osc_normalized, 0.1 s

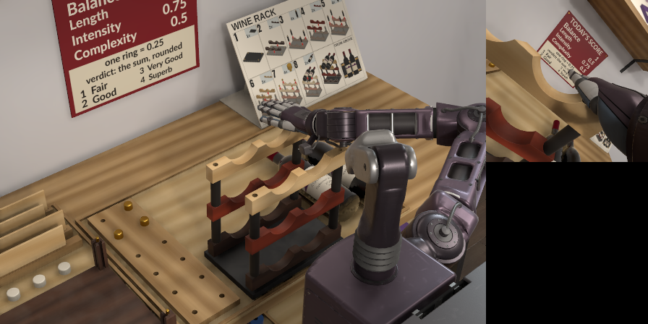R 564 -293 224, 42 -1 -91, 91 1 42, 26, tips 47 87 63, 23 122 80, 4 129 86, -15 122 82, -34 103 71. Base. Camera -442 645 1209, 62 -50 -61, -64 -77 -1

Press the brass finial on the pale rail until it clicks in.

[0.008, -0.003, 0.049, 0.008, 0.016, -0.007, 0.37, 0.000, 0.000, 0.000, 0.000, 0.000, 0.000, 0.000, 0.000, 0.000, 0.000, 0.000, 0.000, 0.000, 0.000, 0.000, 0.000, 0.000, 0.000]
